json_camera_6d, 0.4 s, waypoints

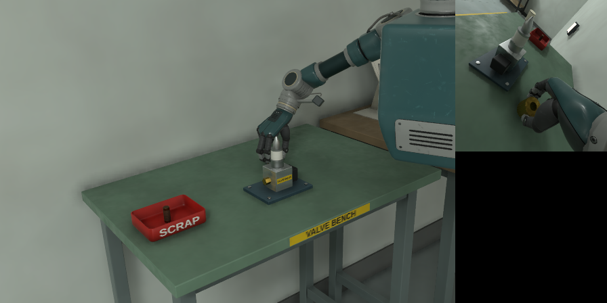R 140 17 1477, 6 93 37, -81 26 -53, 36, tips 15 22 124, 23 71 125, 6 74 125, -9 41 57, -21 41 52. Base. Camera 604, -6 -93 -37
{"arm": {"position": [0.140, 0.017, 1.477], "rotation": [0.590, 0.264, -0.763, -0.805, 0.263, -0.531], "gripper": 0.036, "thumb": [0.015, 0.022, 0.124], "index": [0.023, 0.071, 0.125], "middle": [0.006, 0.074, 0.125], "ring": [-0.009, 0.041, 0.057], "little": [-0.021, 0.041, 0.052]}, "base": [0.000, 0.000, 0.000]}

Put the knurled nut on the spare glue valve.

{"arm": {"position": [0.134, -0.049, 1.442], "rotation": [0.700, 0.223, -0.678, -0.711, 0.298, -0.637], "gripper": 0.021, "thumb": [0.016, 0.041, 0.119], "index": [0.022, 0.062, 0.123], "middle": [0.005, 0.062, 0.122], "ring": [-0.010, 0.042, 0.056], "little": [-0.021, 0.041, 0.052]}, "base": [0.000, 0.000, 0.000]}
